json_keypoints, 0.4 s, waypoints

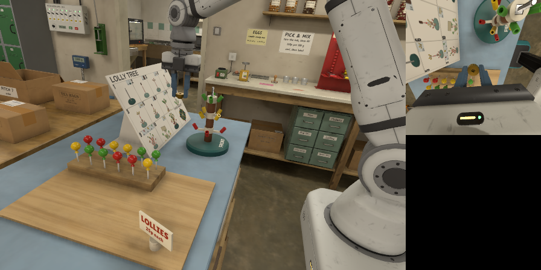R 585 -206 230, 1 0 -100, -99 -14 -1, 26. Base. Camera 322 466 421, 23 -88 -42, -95 -29 8
{"arm": {"points": [583.6, -206.3, 349.8, 607.4, -202.8, 230.0, 561.9, -209.4, 229.6]}, "base": [0.0, 0.0, 0.000]}

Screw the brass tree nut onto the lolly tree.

{"arm": {"points": [528.8, -290.4, 383.4, 538.7, -289.2, 263.4, 518.9, -292.2, 263.4]}, "base": [0.2, 0.0, 0.000]}
